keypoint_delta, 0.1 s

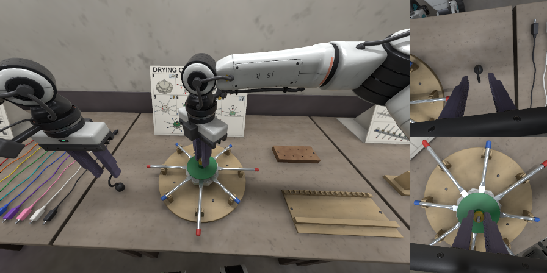R -9 349 266, 0 100 0, 68 0 -73, 21. L -282 344 217, 0 100 0, -100 0 1, 42. Base. Camera 1222, 0 68 73, 100 0 0

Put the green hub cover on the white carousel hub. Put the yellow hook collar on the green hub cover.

R500500500491500510509500491
